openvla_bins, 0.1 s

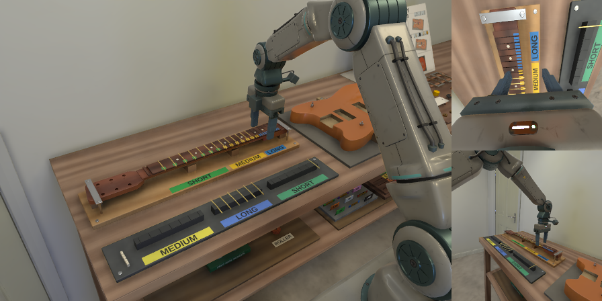R 106 -64 1057, -3 80 60, 55 52 -66, 65. Base. Camera 650, 3 -81 -59

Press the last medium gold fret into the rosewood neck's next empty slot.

144 133 122 128 128 128 151 128 128 128
